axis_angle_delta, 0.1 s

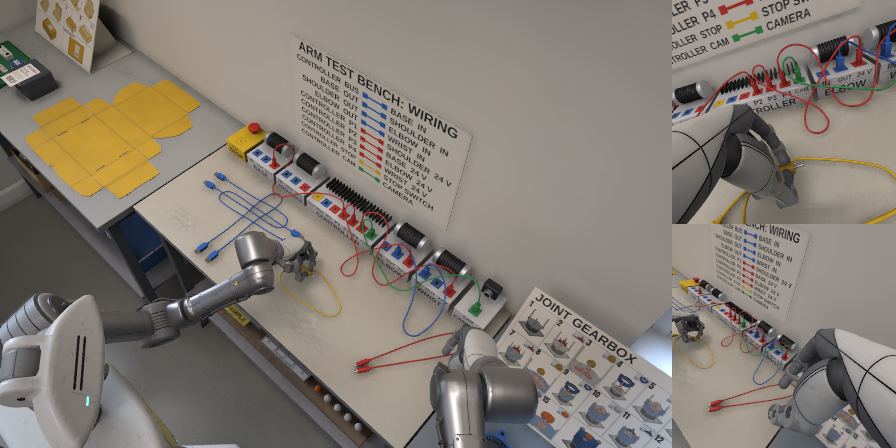R 563 -330 1123, -12 32 -94, 93 37 0, 12, tips 15 31 134, 17 71 135, 7 47 80, -11 43 71. L 640 126 844, 7 -28 -96, -97 -25 0, 0, tips 18 -40 123, 21 -61 124, 7 -49 68, -11 -47 60. Base. Camera 132 -455 2058, 44 42 -79, 69 -73 0

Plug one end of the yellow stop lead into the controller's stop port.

right position: 0.0 0.0 0.0; gripper: 1.2; thumb: 0.0 0.0 0.0; index: 0.0 0.0 0.0; middle: 0.0 0.0 0.0; ring: 0.0 -0.1 0.0
left position: -0.3 -0.4 -2.6; rotation: -0.75 -0.09 0.65 1.9; gripper: 0.1; thumb: 0.2 -1.8 -0.8; index: 0.1 1.7 -1.0; middle: 0.0 0.0 -0.1; ring: 0.0 0.0 0.0
base: 0.0 0.0 0.0
